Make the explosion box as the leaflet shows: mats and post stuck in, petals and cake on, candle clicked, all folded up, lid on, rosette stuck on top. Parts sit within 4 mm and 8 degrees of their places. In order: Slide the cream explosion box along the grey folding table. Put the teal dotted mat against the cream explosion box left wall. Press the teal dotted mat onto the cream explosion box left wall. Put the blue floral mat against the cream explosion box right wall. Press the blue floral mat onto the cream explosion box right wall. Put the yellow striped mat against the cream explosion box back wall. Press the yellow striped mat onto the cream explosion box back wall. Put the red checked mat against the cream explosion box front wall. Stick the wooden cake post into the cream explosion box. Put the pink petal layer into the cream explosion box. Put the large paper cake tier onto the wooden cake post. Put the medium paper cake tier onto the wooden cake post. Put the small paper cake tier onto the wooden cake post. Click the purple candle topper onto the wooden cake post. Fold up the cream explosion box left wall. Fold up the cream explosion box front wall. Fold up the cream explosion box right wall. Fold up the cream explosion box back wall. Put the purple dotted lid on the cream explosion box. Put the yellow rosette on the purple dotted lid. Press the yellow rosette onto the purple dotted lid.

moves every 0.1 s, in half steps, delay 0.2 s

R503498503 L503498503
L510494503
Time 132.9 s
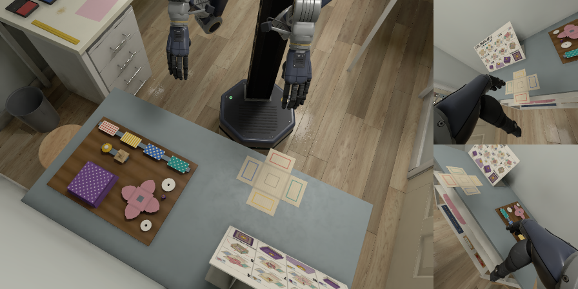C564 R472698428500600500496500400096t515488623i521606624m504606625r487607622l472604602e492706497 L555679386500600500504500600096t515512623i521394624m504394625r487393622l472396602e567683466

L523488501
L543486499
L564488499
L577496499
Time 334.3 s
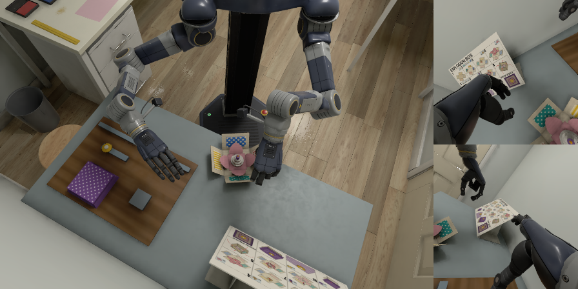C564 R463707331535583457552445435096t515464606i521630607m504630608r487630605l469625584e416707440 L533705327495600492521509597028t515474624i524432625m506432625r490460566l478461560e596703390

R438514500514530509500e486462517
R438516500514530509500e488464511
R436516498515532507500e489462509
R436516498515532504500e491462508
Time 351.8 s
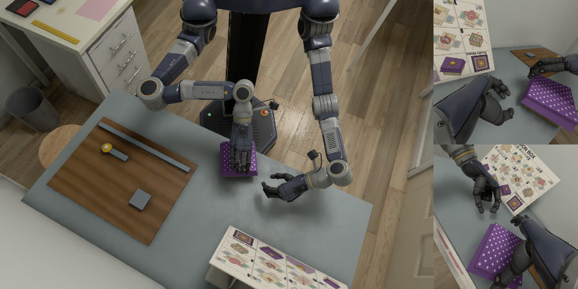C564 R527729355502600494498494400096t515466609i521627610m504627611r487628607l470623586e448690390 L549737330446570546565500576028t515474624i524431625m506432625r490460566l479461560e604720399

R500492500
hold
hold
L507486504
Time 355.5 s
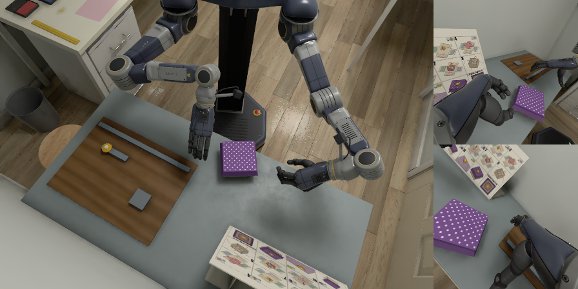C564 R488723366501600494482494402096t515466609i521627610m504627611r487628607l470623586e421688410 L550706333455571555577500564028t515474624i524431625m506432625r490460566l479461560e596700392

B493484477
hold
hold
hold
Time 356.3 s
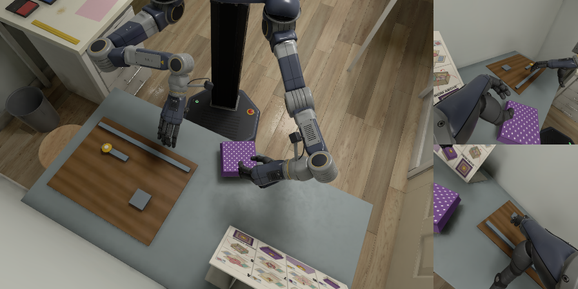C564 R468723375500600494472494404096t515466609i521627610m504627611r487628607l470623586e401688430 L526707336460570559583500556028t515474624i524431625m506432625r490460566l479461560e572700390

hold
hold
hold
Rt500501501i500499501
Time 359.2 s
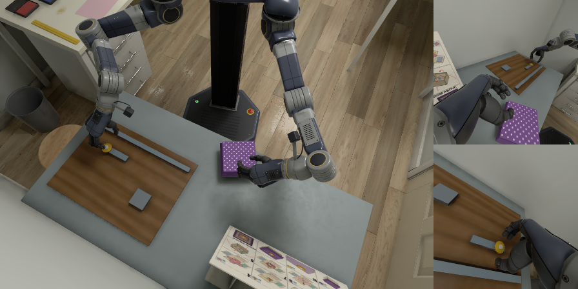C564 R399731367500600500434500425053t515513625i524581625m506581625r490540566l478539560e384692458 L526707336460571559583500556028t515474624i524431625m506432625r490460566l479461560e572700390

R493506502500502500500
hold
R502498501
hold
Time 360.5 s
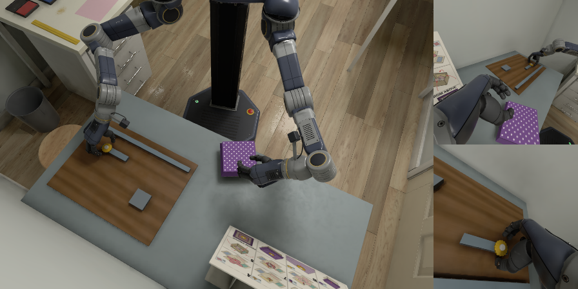C564 R394744366500600500432500427053t515513625i524581625m506581625r490540566l478539560e385700460 L526707336460571559583500556028t515474624i524431625m506432625r490460566l479461560e572700390

hold
hold
Rt500509500i500492500m500492500
Rt500512500i500488500m500488500
Rt500512500i500488500m500488500
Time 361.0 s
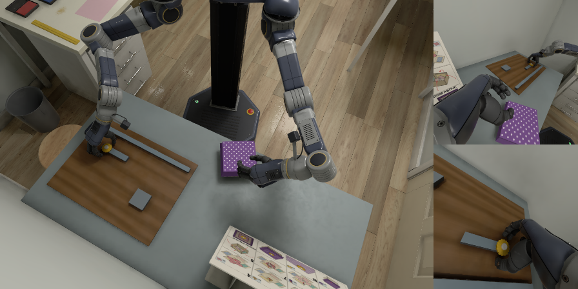C564 R394746366500600500432499427053t515513625i524581626m506581625r490540566l478539560e385699460 L526707336460571559583500556028t515474624i524431625m506432625r490460566l479461560e572700390

Rt500511500i500492500m500489500
Rt500500499i500499500m500499500
Rt500507498i499496499m500497498r500500499l501500499
Rt501515496i499493498m500494497r500500497l501500497
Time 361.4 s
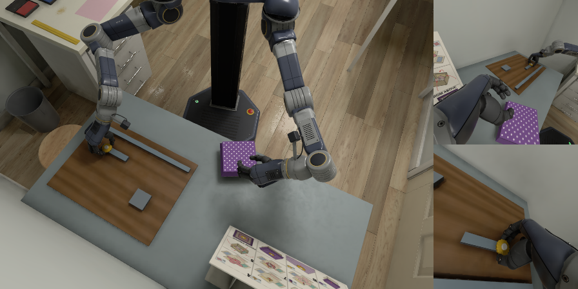C564 R394746366500600500432499427033t515522625i524570626m506569626r490540566l478539560e385699460 L526707336460570559583500556028t515474624i524431625m506432625r490460566l479461560e572700390

Ri499493498
R502488501t501515497i499492498m500493498r500500497l501500497
R503472503r500500497l501501497
R521460500500496500500t501516496i499491498m500492497r500500497
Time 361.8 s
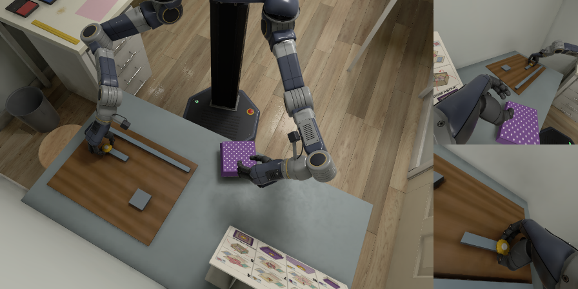C564 R394746366500600500432500427032t515523624i524569625m506569625r490540564l479539557e385699460 L526707336460570559583500556028t515474624i524431625m506432625r490460566l479461560e572700390

R549460497500492500500r500500497l500500498
R578464495500490500500t502516496r500500497l500500498e510482464
R595470493502490501500l500500498e515484455
R603476493502488501500e521486447
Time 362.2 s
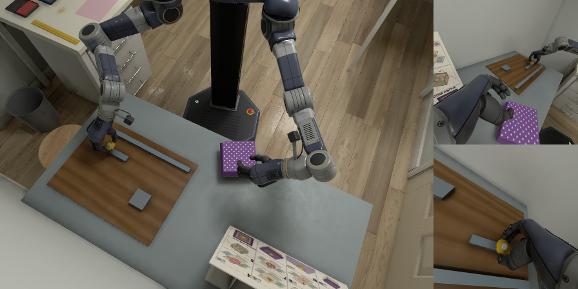C564 R401738365500600500435499424031t515523624i524569625m506569625r490540560l479539554e385697458 L526707336460571559583500556028t515474624i524431625m506432625r490460566l479461560e572700390

R606478492500486500500i498491498r500501498l500501498e525488445
R605480494500486500500t501517496e529488444
R605482494500488500500e537492440
R607482494500488500500r499501499l500501499e544494438
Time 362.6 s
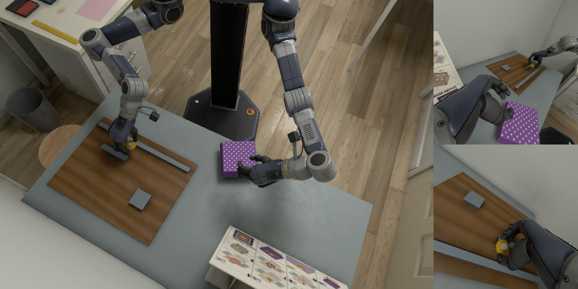C564 R424733363499600500442499418031t515523624i524569625m506569625r490540558l479540552e389694447 L526707336460570559583500556028t515474624i524431625m506432625r490460566l479461560e572700390

R607486494501486498500e549492439
R606486492501486498500e549488442
R603486493498486499500r500502499e556488443
R606486492498486499500e562492445
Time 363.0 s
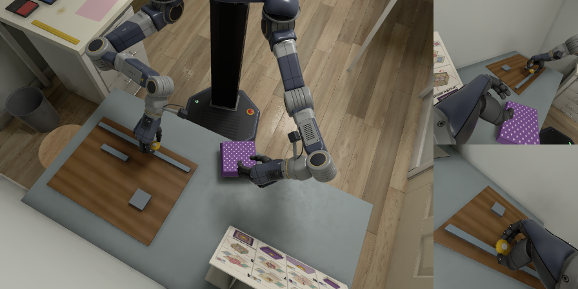C564 R447730361499600500451500413031t515523624i524569625m506569625r490541556l478541551e398691434 L526707336460571559583500556028t515474624i524431625m506432625r490460566l479461560e572700390

R605488494500486500500e568492447
R605490494500486500500e570488451
R606490492498488499500e574488455
R606492492498488499500e579488459
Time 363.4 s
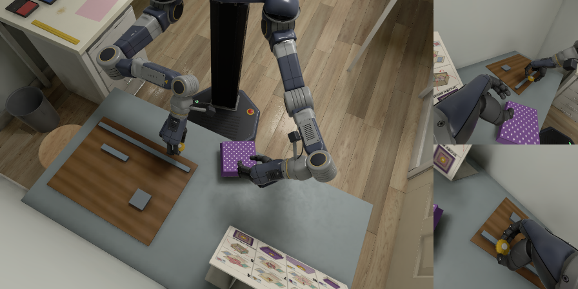C564 R471727359499600500460500408031t515523624i524569625m506569625r490543556l478541551e411689422 L526707336460570559583500556028t515474624i524431625m506432625r490460566l479461560e572700390

R605494494500486500500
R605494494500486500500
R605494494498486499500
R602500494498486499500e579492483
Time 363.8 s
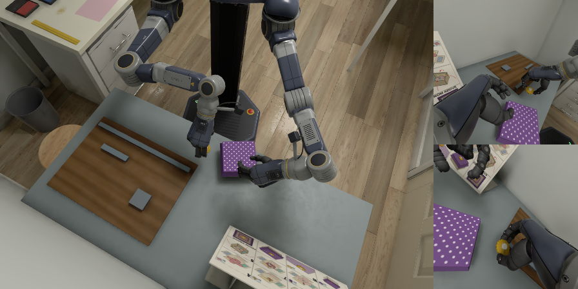C564 R494726357499600500469500405031t515523624i524569625m506569625r490543556l478541551e428686413 L526707336460570559583500556028t515474624i524431625m506432625r490460566l479461560e572700390

R596504495498488499500t502518496i499490498m499492498e581488487
R579506496498490499500t502519495m499491497
R554510498498492499500t502520495i498489497
R528510500m500491497
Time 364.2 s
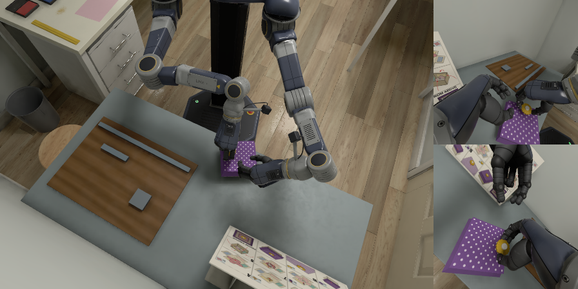C564 R516726355499600500478500402031t515523624i524569626m506569625r490543556l478541551e446684409 L526707336460570559583500556028t515474624i524431625m506432625r490460566l479461560e572700390

hold
Ri499489497
hold
R499498502
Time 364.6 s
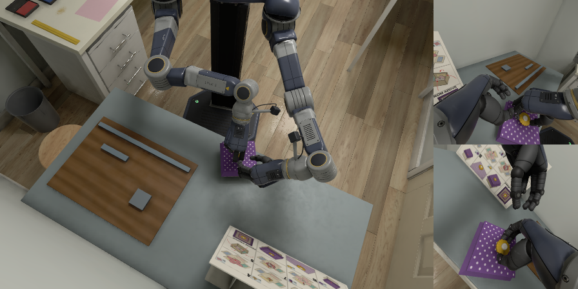C564 R522728354500600500481499402031t515523624i524569625m506569625r490543556l478541551e453685408 L526707336460570559583500556028t515474624i524431625m506432625r490460566l479461560e572700390

R500502500
R501510498500502500500
R500516497
R498514499
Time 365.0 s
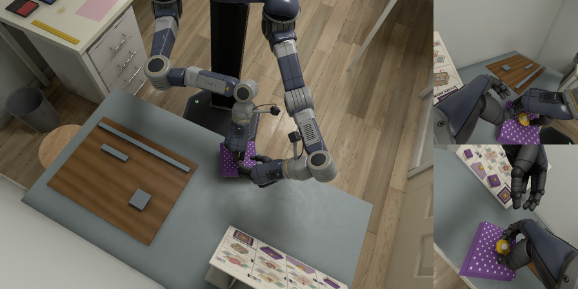C564 R522728354500600499481499402031t515523624i524569625m506569625r490543556l478541551e453685408 L526707336460570559583500556028t515474624i524431625m506432625r490460566l479461560e572700390

R499510502
hold
hold
hold
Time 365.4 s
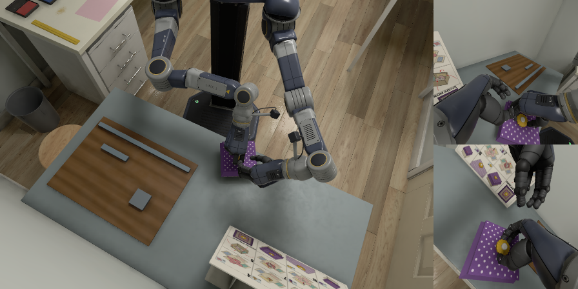C564 R522731353500600499480499402031t515523624i524569625m506569625r490543556l478541551e454687408 L526707336460570559583500556028t515474624i524431625m506432625r490460566l479461560e572700390

Rt500510498i499494499m500495499
Rt501500500i500499500m500499500
Rt500498500i500502500m500501500
Rt500498500i500503500m500503500
Rt500497500i500504500m500504500
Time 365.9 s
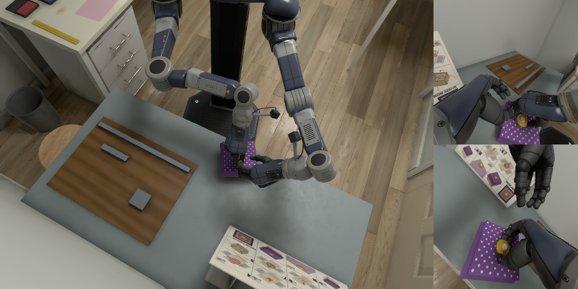C564 R522731353500600500480500402033t515522624i524569626m506569625r490543556l478541551e454687408 L526707336460570559583500556028t515474624i524431625m506432625r490460566l479461560e572700390

Rt500495500i500506500m500506500r500499502l500499501
Rt500494500i499506500r500497503l501498505
Rt500494500i499506500r500498506l500499504
Rr500499504l500499503
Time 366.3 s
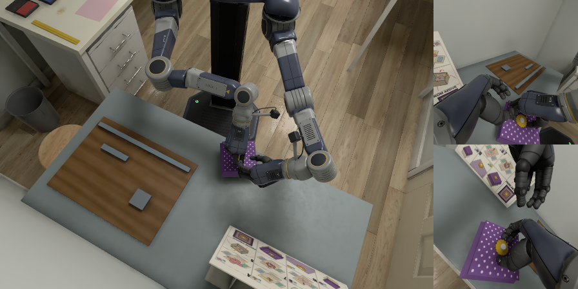C564 R522731353500600500480499402041t515519624i524574626m506575625r490542557l478541551e454687408 L526707336460570559583500556028t515474624i524431625m506432625r490460566l479461560e572700390

Rt499497500m501501500l501499504
Rr500500502l501499504
Rt499499500r500500502l501500504
R497494503t500503500i500499500m500499500r500500504
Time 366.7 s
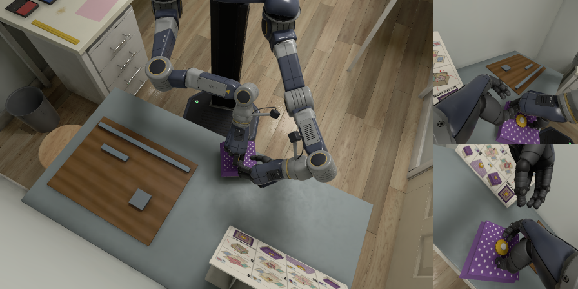C564 R522731353500600499480499402047t515515624i523578625m506576625r490540562l479539557e454687408 L526707336460570559583500556028t515474624i524431625m506432625r490460566l479461560e572700390

R497484503t500509499i500496499m500496499r500500502l500501500
R499478510t501514498i500493499m500493498r500501498l500500497
R502480525t500499500i500499500m500501500r500500501l500500501
R504488535l500500501
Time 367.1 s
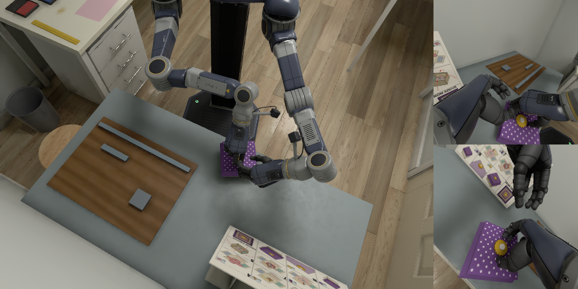C564 R522729354500600500480500402040t515520624i523576625m507574625r490540565l479539559e454687408 L526707336460570559583500556028t515474624i524431625m506432625r490460566l479461560e572700390

R504496535r500500502
R502504525r500500501e501496498
R500510513
R499508504
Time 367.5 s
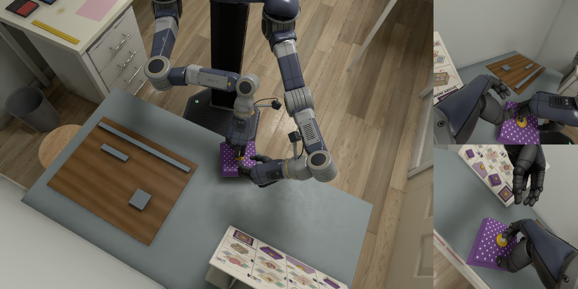C564 R523728360500600499480499402043t515517624i523576625m507576625r490541566l478539559e453686408 L526707336460570559583500556028t515474624i524431625m506432625r490460566l479461560e572700390

R500508503503500500500
hold
hold
R499494504
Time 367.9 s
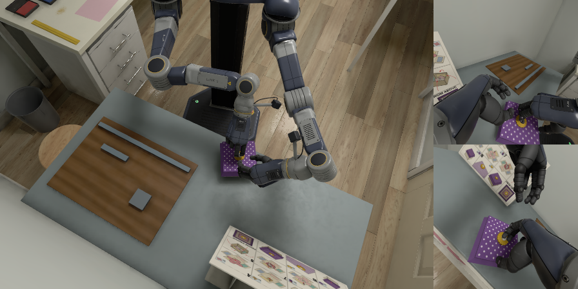C564 R524728361500600499480499402044t515517624i523576625m507576625r490540566l478539559e453686408 L526707336460570559583500556028t515474624i524431625m506432625r490460566l479461560e572700390

R499478504i501501500
R499458507
R501444517
R504434529
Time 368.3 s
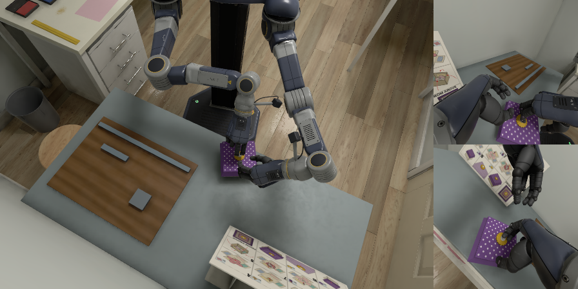C564 R524725361500600500480500402044t515517624i524576625m507576625r490540566l478539559e453685408 L526707336460570559583500556028t515474624i524431625m506432625r490460566l479461560e572700390

R506430539e508462499 Le498494499
R508432543
R506436539
R504452532
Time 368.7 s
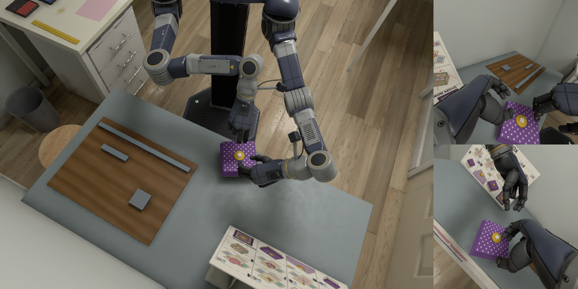C564 R525711367500600500480500402045t515517624i524577625m507576625r490540566l478539559e454678408 L526707336460570559583500556028t515474624i524431625m506432625r490460566l479461560e572700390

R503468521
R501484511
hold
hold
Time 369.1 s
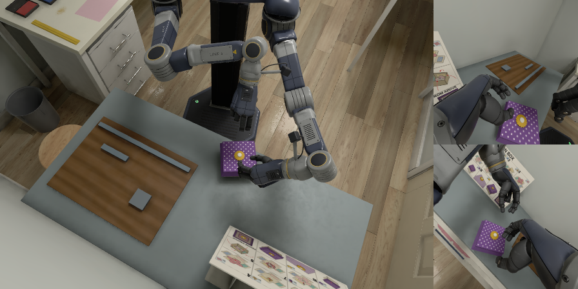C564 R526702373500600500480500402045t515517624i524577625m507576625r490540566l478539559e457673408 L526707336460570559583500556028t515474624i524431625m506432625r490460566l479461560e572700390

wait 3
R496500502
hold
hold
R499498504
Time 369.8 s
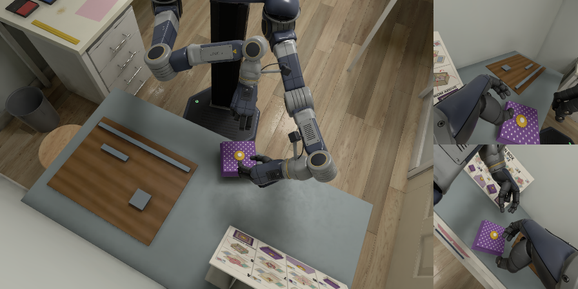C564 R526702373500600500480500402045t515517624i524577625m507576625r490540566l478539559e457673408 L526707336460570559583500556028t515474624i524431625m506432625r490460566l479461560e572700390

hold
R499500504
R498508512
R496518523e493506499
R496532536e487496500
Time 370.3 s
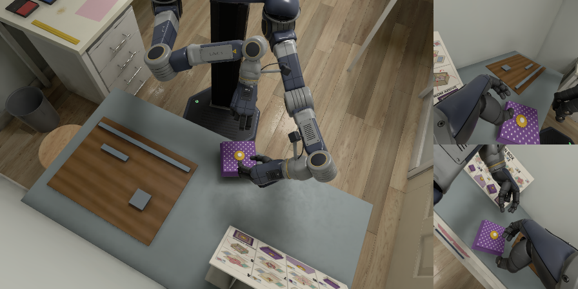C564 R526702374500600500480500402045t515517624i524577625m507576625r490540566l478539559e457673408 L526707336460570559583500556028t515474624i524431625m506432625r490460566l479461560e572700390

R497542544e487498500
R497544550e492494501
R497544547e492494501
R496534536e494496500
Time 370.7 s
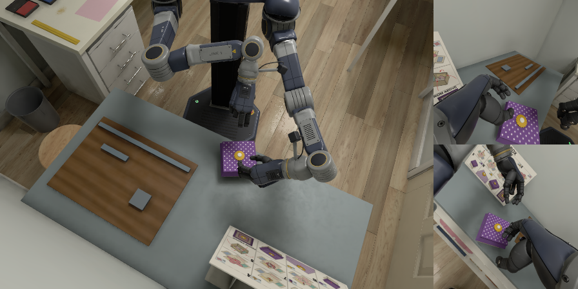C564 R526710381500600500480500402045t515517624i524577625m507576625r490540566l478539559e454673408 L526707336460570559583500556028t515474624i524431625m506432625r490460566l479461560e572700390

R497522526e497496500
R498510514
hold
hold
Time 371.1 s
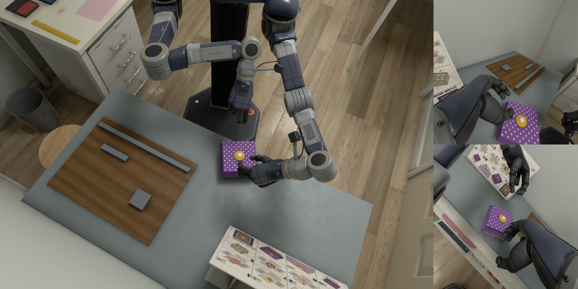C564 R525717388500600500480500402045t515517624i524577625m507576625r490540566l478539559e453672408 L526707336460570559583500556028t515474624i524431625m506432625r490460566l479461560e572700390

hold
R496502486t500491500i500509500m500509500
R496504468t500490500m500510500
R495510446499500502500i500508500
R493512431497500500500
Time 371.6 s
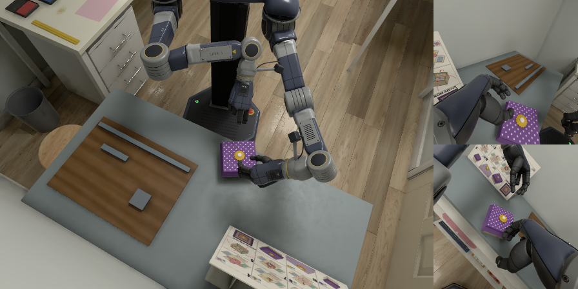C564 R525717387500600500480500402048t515515624i524579625m507578625r490540566l478539559e453672408 L526707336460570559583500556028t515474624i524431625m506432625r490460566l479461560e572700390

R492514423e493508499
R492514420e500502500
R493514421497500500500e508506499
R494514424e511512499
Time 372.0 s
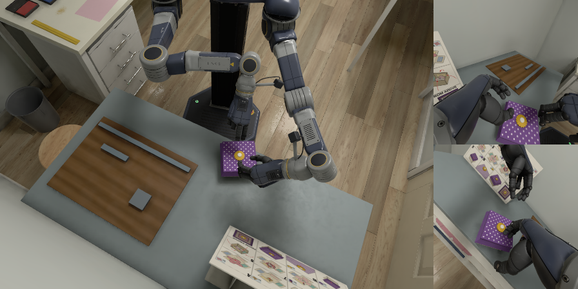C564 R524720372499600500480500402064t515507624i524586625m507586625r490540566l478539559e452674408 L526707336460570559583500556028t515474624i524431625m506432625r490460566l479461560e572700390

R495522441e508516499
R497530463e508516499
R499532483
R497530497
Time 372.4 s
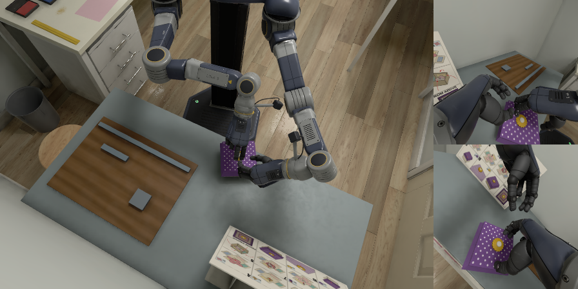C564 R523724356499600500480499402064t515507624i524586625m507586625r490540566l478539559e454676408 L526707336460570559583500556028t515474624i524431625m506432625r490460566l479461560e572700390

R497522503
R497516503
R500508503
hold
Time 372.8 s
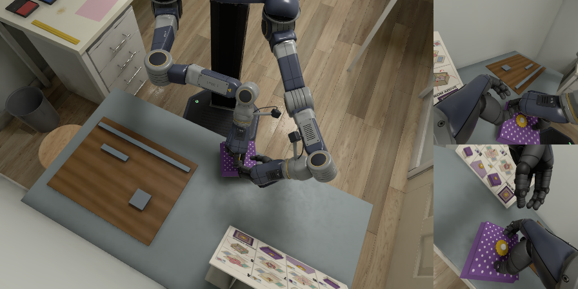C564 R523731354499600499480499402064t515507624i524586625m507586625r490540566l478539559e454679408 L526707336460570559583500556028t515474624i524431625m506432625r490460566l479461560e572700390

R497504503
R493504505
R490504505t501501501
hold
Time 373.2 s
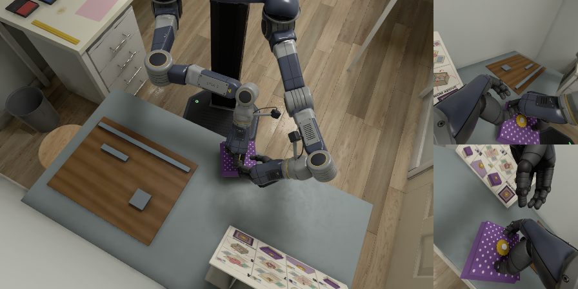C564 R523731353499600499480499402065t515507624i524586625m507586625r490540566l478539559e454680408 L526707336460570559583500556028t515474624i524431625m506432625r490460566l479461560e572700390

R495504503t498501501
hold
R495500503t497501500
R496494505
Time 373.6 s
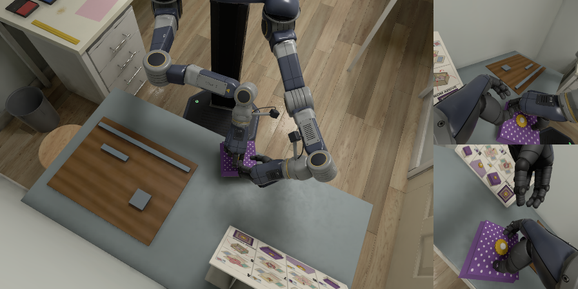C564 R522731354500600499480499402064t517507625i524586625m507586625r490540566l478539559e453680408 L526707336460570559583500556028t515474624i524431625m506432625r490460566l479461560e572700390

R497482503t496501499
R499468504t499500499
R500458521
R502458541t501499500
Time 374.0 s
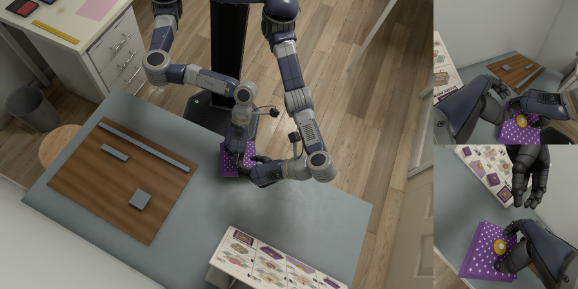C564 R521729354499600499480499402063t514508624i524586625m507586625r490540566l478539559e453679408 L526707336460570559583500556028t515474624i524431625m506432625r490460566l479461560e572700390

R505468562e494482500
R506478576e494484500
R507484582e499486502
R507486582503500500500e502490501
